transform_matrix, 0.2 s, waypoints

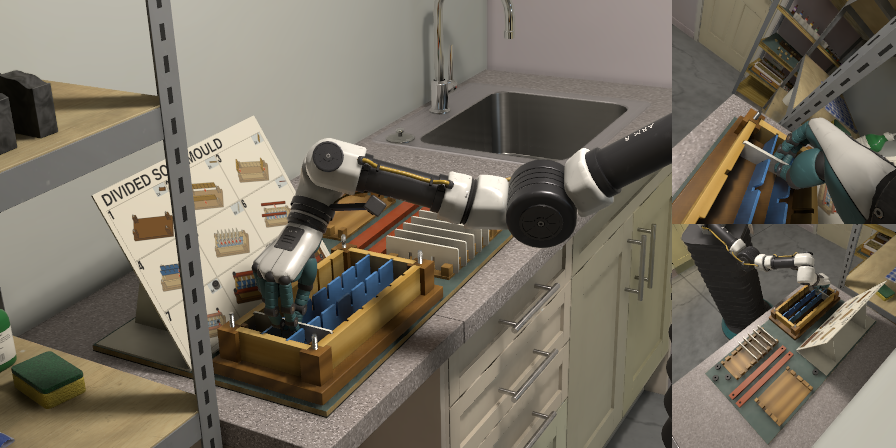R 622 -303 85, 5 7 -100, 63 77 9, 0, tips 14 39 124, 23 52 125, 6 54 125, -10 43 56, -22 42 51. Base. Camera 595 1069 815, -3 -92 -39, -100 6 -6
matrix: -0.775 0.630 0.055 0.622 0.632 0.772 0.071 -0.303 0.002 0.090 -0.996 0.085; gripper: 0.000; thumb: 0.014 0.039 0.124; index: 0.023 0.052 0.125; middle: 0.006 0.054 0.125; ring: -0.010 0.043 0.056; little: -0.022 0.042 0.051
base: 0.000 0.000 0.000

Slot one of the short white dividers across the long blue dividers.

matrix: -0.775 0.629 0.057 0.622 0.632 0.772 0.070 -0.303 0.000 0.090 -0.996 0.079; thumb: 0.015 0.043 0.123; index: 0.023 0.050 0.124; middle: 0.006 0.052 0.124; little: -0.021 0.041 0.051
